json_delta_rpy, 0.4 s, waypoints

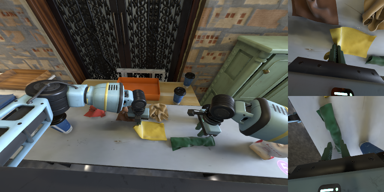R 401 -272 143, 0 0 -100, 100 -4 0, 26. L 463 52 96, 1 2 -100, -3 -100 -2, 3. Base. Head 3 45. Camera 161 4 629, 71 4 -71, 5 -100 0

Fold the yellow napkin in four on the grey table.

{"right": {"position": {"x": -12.8, "y": -6.9, "z": 4.2}, "rotation": {"roll": 0.1, "pitch": 0.1, "yaw": 0.0}}, "left": {"position": {"x": -1.8, "y": -47.8, "z": 11.9}, "rotation": {"roll": 2.2, "pitch": 0.1, "yaw": 0.0}, "grip": 0.05}, "base": {"forward": 0.1, "left": -0.1, "turn_left": 0.0}}
